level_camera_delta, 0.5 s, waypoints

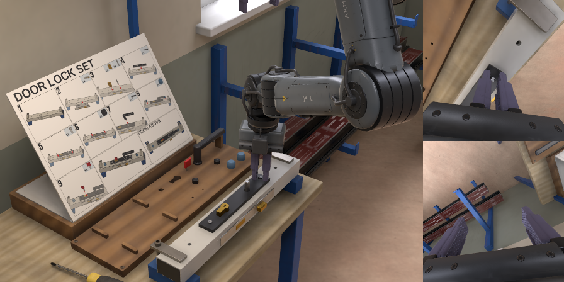R 124 494 1521, 0 100 0, -83 0 -55, 94. L 107 742 1084, 0 100 0, 98 0 -20, 14. Base. Camera 1719, 0 52 86, 100 0 0

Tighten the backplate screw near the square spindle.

L500500500500500500486 B500500500
